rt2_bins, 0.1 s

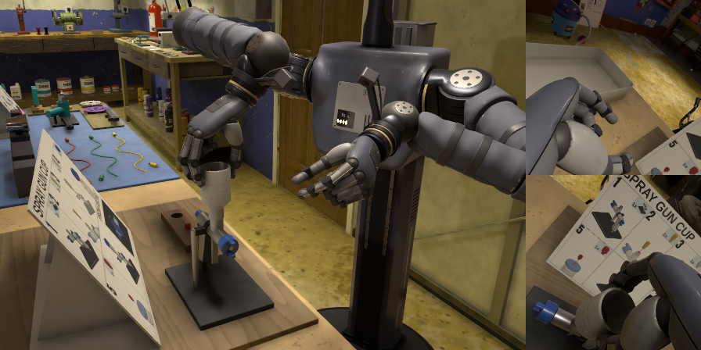R 578 -22 1028, -1 0 -100, 90 -44 0, 44, tips 10 16 124, 24 75 125, 7 75 125, -10 43 56, -22 42 51. L 551 141 1043, 64 -64 -43, -71 -71 0, 23, tips 16 -20 125, 15 -74 126, 6 -43 74, -10 -40 66, -22 -39 59. Base. Camera 1115 513 1311, -73 -59 -35, -63 78 1

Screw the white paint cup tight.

0 128 128 128 128 128 116 180 129 128 128 128 128 128 128 128 128 128 128 128 128 128 128 128 128 128 128 128 128 193 128 128 128 128 128 128 128 128 128 128 128 128 128 128 128 128 128 128
